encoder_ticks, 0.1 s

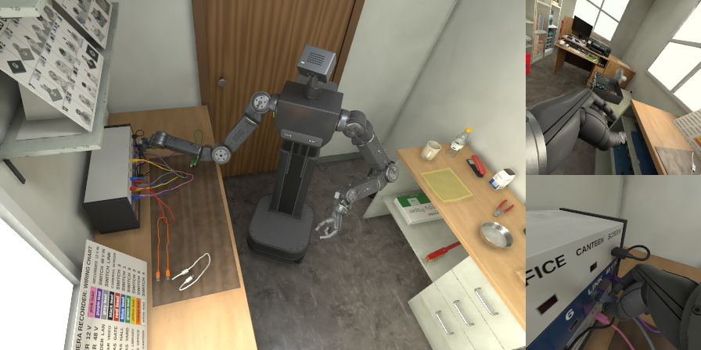R joints 35 22 75 75 -51 -59 76, 281 -781 130, 33 -45 -83, -79 -61 1, 3, tips 13 29 104, 13 50 105, 6 38 52, -9 36 47, -18 35 42. L joints -1 47 -21 128 3 -43 125, 501 181 202, 56 -74 -37, -76 -64 11, 13, tips 13 -21 104, 13 -57 105, 5 -36 63, -8 -34 55, -18 -33 50. Torso joints 809. Base. Camera 1190 46 1282, -64 -12 -76, -28 96 8
2445,2296,2901,2896,1469,1382,2917,3,13,29,104,13,50,105,6,38,52,-9,36,47,-18,35,42,2035,2586,1804,3507,2078,1558,3474,13,13,-21,104,13,-57,105,5,-36,63,-8,-34,55,-18,-33,50,809,0,0,2048

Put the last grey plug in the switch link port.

2447,2303,2898,2882,1465,1386,2924,0,16,57,91,19,21,90,6,38,53,-9,36,47,-18,34,43,2036,2586,1803,3506,2078,1557,3474,13,13,-21,104,13,-57,105,5,-37,62,-8,-34,55,-18,-33,49,809,0,0,2048
